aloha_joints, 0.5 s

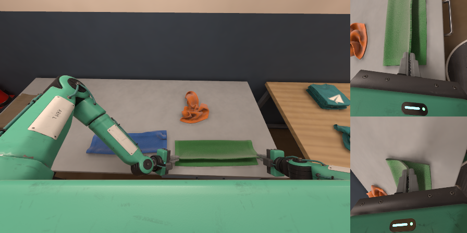R joints 4 91 -64 124 -7 -28 7, 356 -447 853, 55 9 -83, -84 1 -55, 3. L joints 78 18 -146 123 154 52 62, 347 -9 852, 36 -68 -64, -81 11 -57, 3. Torso joints 757. Base. Head 0 54. Camera 127 -3 1538, 58 0 -81, 0 -100 0
[1.362, 0.313, -2.545, 2.146, 2.682, 0.903, 1.079, 0.02, 0.071, 1.584, -1.117, 2.163, -0.127, -0.496, 0.117, 0.03, 0.757, 0.000, 0.000, 0.000, 0.000, 0.948]

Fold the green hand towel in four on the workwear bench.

[1.214, 0.369, -2.486, 2.119, 2.628, 0.951, 0.939, 0.00, 0.015, 1.553, -1.175, 2.133, -0.499, -0.540, 0.412, 0.00, 0.758, 0.000, 0.000, 0.000, 0.000, 0.948]
